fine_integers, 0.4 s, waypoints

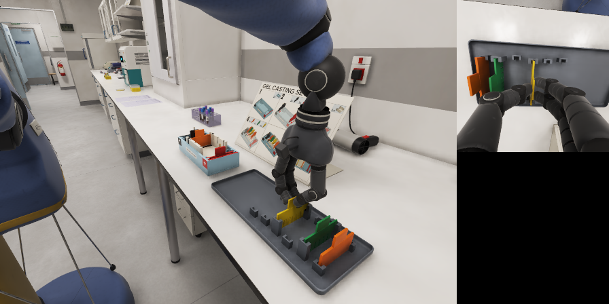R 582 -727 88, 0 6 -100, 13 99 6, 0, tips 0 -11 176, 15 10 178, -15 10 178. Base. Camera 199 -951 397, 58 70 -42, 77 -64 -1
58244,-72725,8820,2028,31333,917,0,0,-1072,17595,1517,1015,17759,-1517,1016,17764,0,0,0

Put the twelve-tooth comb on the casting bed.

58329,-71729,14119,2026,31328,907,0,0,681,16661,1517,-460,17192,-1517,-460,17197,-1,-5,-2
